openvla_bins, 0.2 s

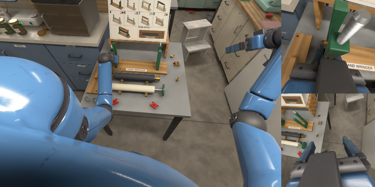R 446 -205 575, -15 -11 98, 98 -17 13, 94. L -189 -260 939, 7 -29 95, 100 8 -5, 31. Base. Head 28 57. Camera 736, 0 -54 -84

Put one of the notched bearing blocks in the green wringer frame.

128 128 128 128 128 128 255 128 134 136 128 128 128 69 128 128 128 128 128
